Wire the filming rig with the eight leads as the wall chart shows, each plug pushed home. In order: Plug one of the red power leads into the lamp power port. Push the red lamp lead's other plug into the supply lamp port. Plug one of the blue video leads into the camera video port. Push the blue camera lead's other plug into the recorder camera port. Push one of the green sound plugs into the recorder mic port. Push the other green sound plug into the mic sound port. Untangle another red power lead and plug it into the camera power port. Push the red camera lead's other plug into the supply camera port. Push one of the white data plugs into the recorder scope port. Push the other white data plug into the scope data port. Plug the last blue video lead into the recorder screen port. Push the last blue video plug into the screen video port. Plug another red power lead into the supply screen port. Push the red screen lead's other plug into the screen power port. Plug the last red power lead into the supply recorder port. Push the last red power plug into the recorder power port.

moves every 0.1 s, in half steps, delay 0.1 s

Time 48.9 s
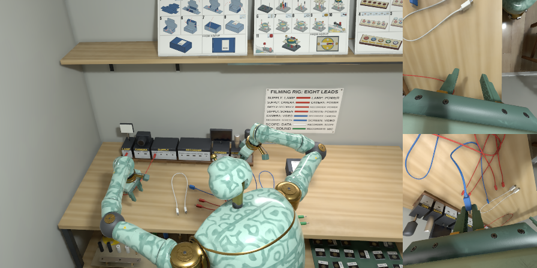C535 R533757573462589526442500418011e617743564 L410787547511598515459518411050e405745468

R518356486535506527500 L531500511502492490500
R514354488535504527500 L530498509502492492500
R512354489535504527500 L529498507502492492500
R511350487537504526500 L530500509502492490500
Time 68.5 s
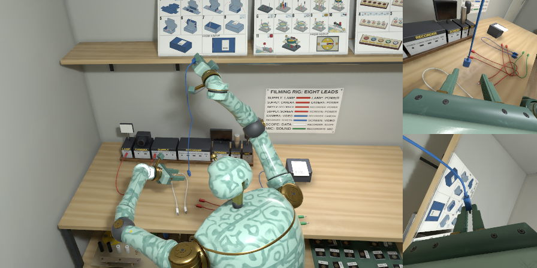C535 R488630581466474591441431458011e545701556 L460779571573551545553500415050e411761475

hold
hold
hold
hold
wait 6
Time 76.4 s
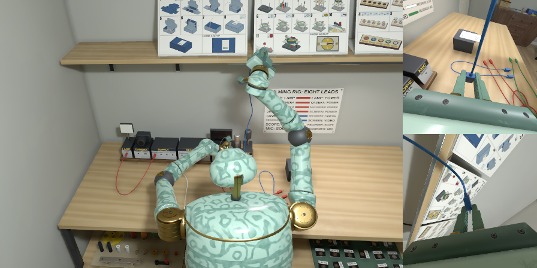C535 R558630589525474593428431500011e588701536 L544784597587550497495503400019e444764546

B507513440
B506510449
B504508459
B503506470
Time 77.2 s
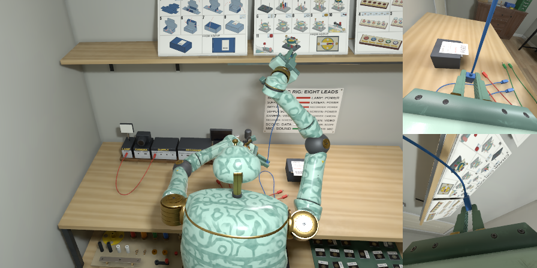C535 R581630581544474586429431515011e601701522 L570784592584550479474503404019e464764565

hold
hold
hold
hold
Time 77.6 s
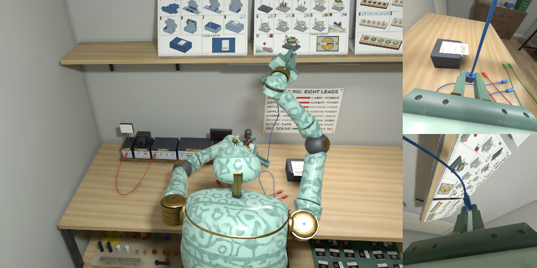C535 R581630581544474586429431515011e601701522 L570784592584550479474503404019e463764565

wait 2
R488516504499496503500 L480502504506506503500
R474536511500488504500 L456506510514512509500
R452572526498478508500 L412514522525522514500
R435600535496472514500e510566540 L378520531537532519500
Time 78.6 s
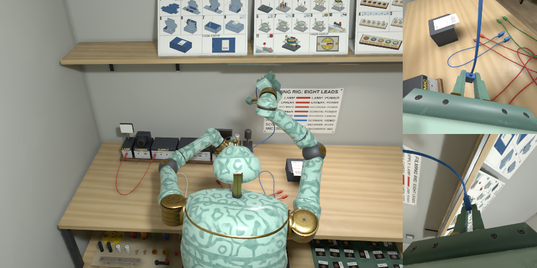C535 R562660591519483597437422498011e603719532 L534789602568571479445530422019e447761565

R423618534490466515500e503580523 L357514538541526512500
R423618534489464513500e503580519 L357514538541526512500
R425616533488464511500e500576513 L359512537538524511500
R425616533487466509500e500576509 L356510536535520511500
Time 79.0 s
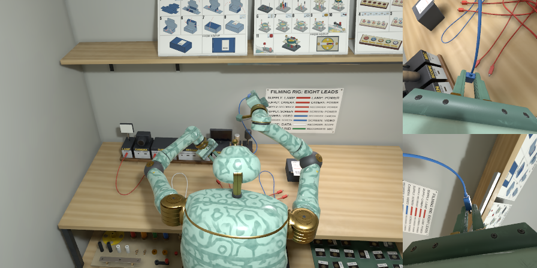C535 R546685599495491599447416490011e604735537 L504792610558581490429544446019e431760560

R423614530487466509500e500572504 L357506534533518512500
R424616527485464510500e499572503 L354504533533518512500
R427616525484464509500e497568499 L356504532533516514500
R427616525483466507500e496562497 L355500530531514520500
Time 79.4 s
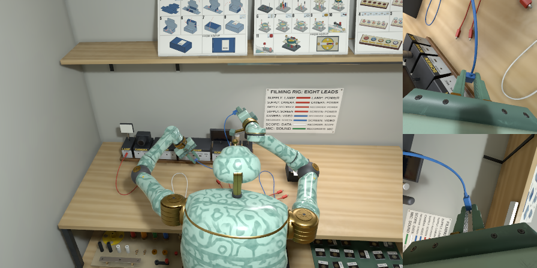C535 R530709605471500596456411486011e603751539 L474794617551586502419549468019e417760553

R428612523482466505500e493554495 L352494525532512526500
R431610519482466505500e493548495 L353492522532510530500
R434606517481466503500e493538495 L350488521533510537500
R439604512479468502500e490528498 L349488519533512541500
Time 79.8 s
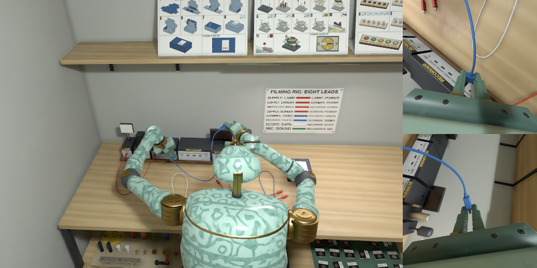C535 R515733610448509585463408488011e601763538 L443793622535592519409538486019e407758545

R443600508476470502500e491514500 L348488520538514541500
R447594499472472499500 L353492522540516540500
R450598488462472500500 L364504525539516536500
R455604479454474502500 L387522526536514529500
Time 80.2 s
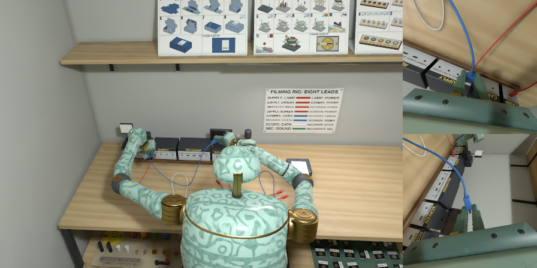C535 R502754611431523569466406498011e599767538 L411791627512591541401511504019e398757536

R463606477455476506500 L433548527523510517500
R472598481465482507500 L477564524
R483572489480490506500 L501556518
R493544495 L505538509
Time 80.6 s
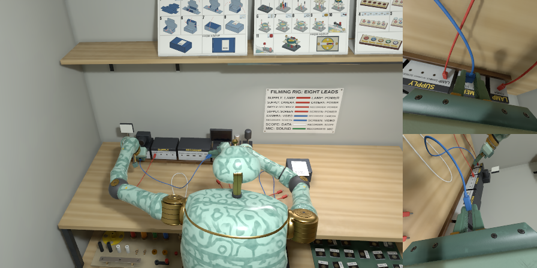C535 R495776608421537549469407520011e596771538 L399801632506586551401500511019e396760532

R498516496498498501500 L504516503
R501504497 L502504499
hold
hold
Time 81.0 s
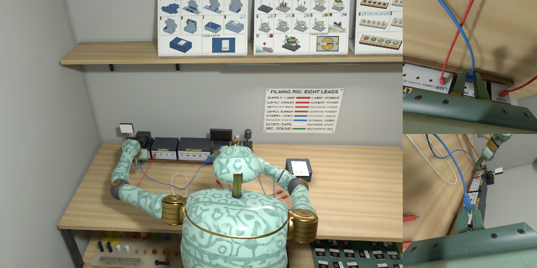C535 R494780607420537547469407521011e595774537 L399804633506586551401500511019e397762532

R502498499
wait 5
R502498499 L503498501
hold
hold
hold
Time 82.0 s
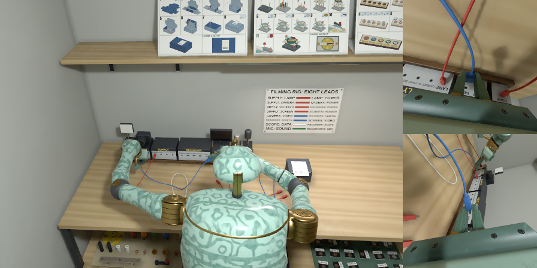C535 R495779607420537547469407521011e595774537 L400805633506586551401500511019e397762533

L502498504
L503496510501500502500
L508494519
L511494524503498501500
L510494527503498501500
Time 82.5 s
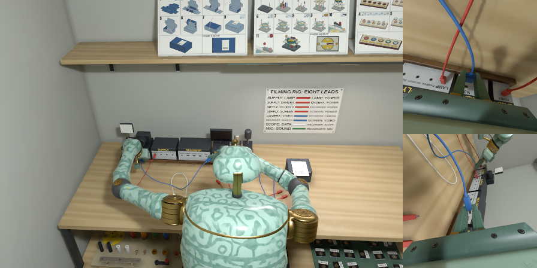C535 R495779607420537547469407521011e595774537 L401804635506586552401500511019e399762535

L507496526
L504496520501500502500
L501498515
hold
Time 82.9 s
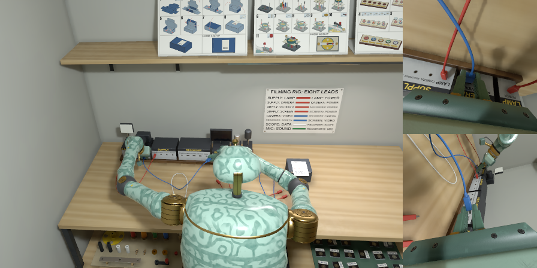C535 R495779608420537547469407521011e595774537 L402804640505585552401499510019e403763540

hold
hold
L501500506
L502500512
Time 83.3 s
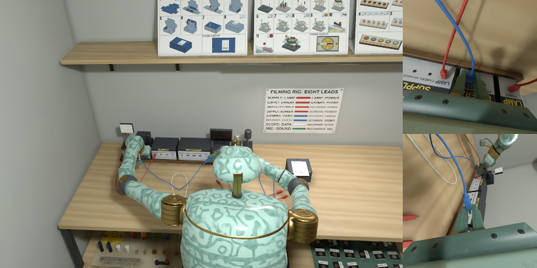C535 R495779607420537547469407521011e595774537 L402804641504585552401499510019e404763541

L502500517
L502500517
hold
hold
L502500512
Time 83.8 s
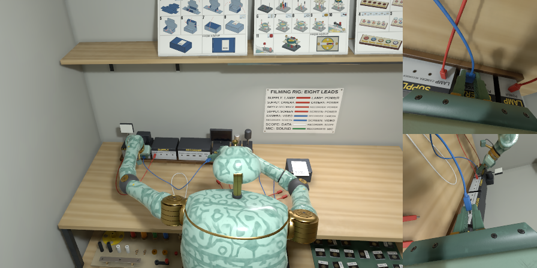C535 R495779607420537547469407520011e595774537 L402803641505586551401499511019e405763542

hold
hold
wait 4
L504500512
L503500510
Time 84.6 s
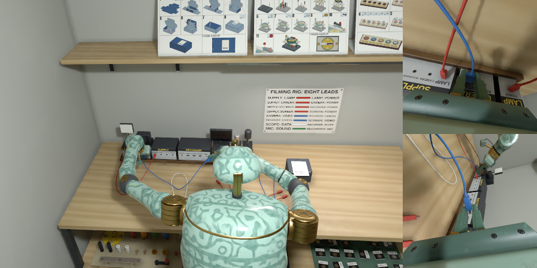C535 R495779607420537547469407520011e595774537 L402803641504586551401499511019e405763542

L502502508
L501500506
L503498505
hold
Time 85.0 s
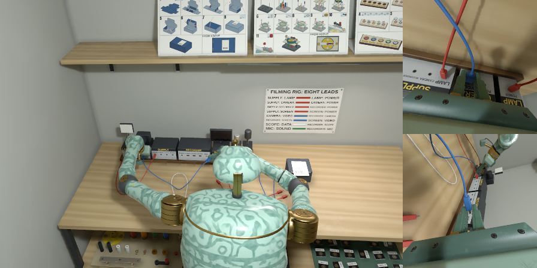C535 R495779607420537547469407521011e595774537 L402803641504585552401499511019e404763541

hold
L505496504
hold
L505498504
L505500504
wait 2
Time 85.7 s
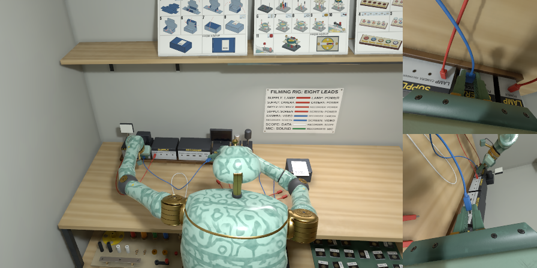C535 R495779607420537547469407521011e595774537 L402803641504585552401499510019e404763541

L502500504
L500502504
hold
L499500503
L497498504
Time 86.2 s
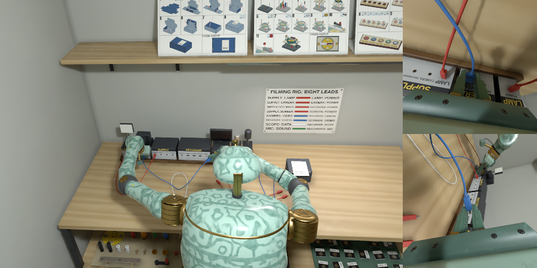C535 R495779607420537547469407521011e595774537 L402804641505585552401499511019e404763541

hold
hold
L501498502
L502498504
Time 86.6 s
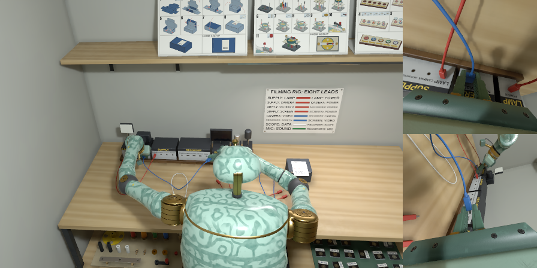C535 R495779607420537547469407521011e595774537 L401804641504585552401499510019e404763541

hold
L502498504502500499500
L503498505
L501498506499500498500
hold
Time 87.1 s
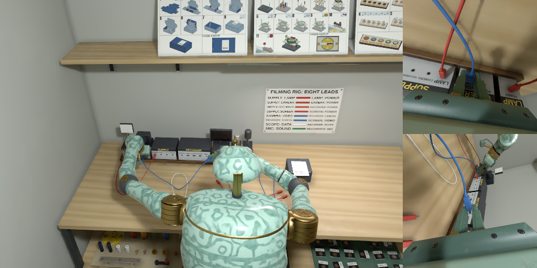C535 R495779607420537547469407521011e595774537 L401804642505585552401499510019e404763542

L502498508
L504498507500500500500
hold
L502500508
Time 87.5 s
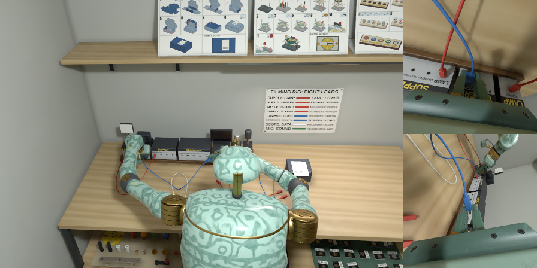C535 R495779607420537547469407521011e595774537 L401804642505586550401499510019e406763543

L503500510500500500500
L503500510499500498500
L503500510499500498500
L503500510
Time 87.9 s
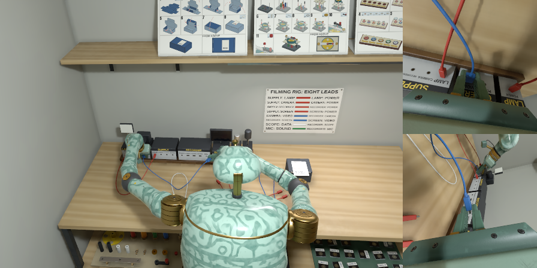C535 R495779607420537547469407521011e595774537 L401803642505587549401500511019e407762544

L504500512500500500500
L506500511500502500500
L505500509500502500500
L506502506499502498500
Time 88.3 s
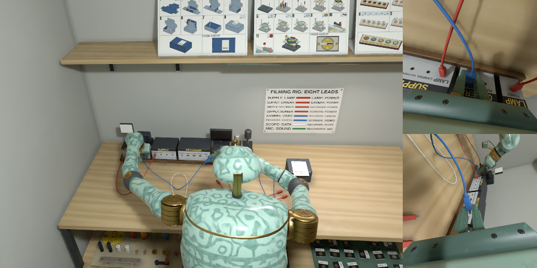C535 R495779607420537547469407521011e595774537 L402803643505588547401500511019e409762546

L505502509497500499500
hold
hold
L501502502500500500500
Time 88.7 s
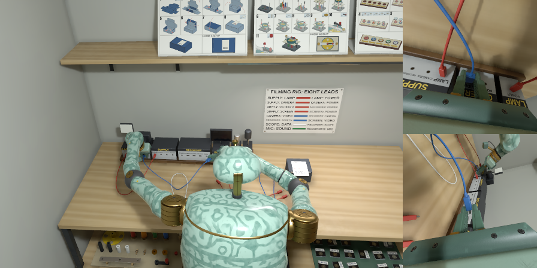C535 R495779607420537547469407521011e595774537 L402803643505589546401500511019e410761547

hold
L501502502
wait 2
L503502505
L502502508
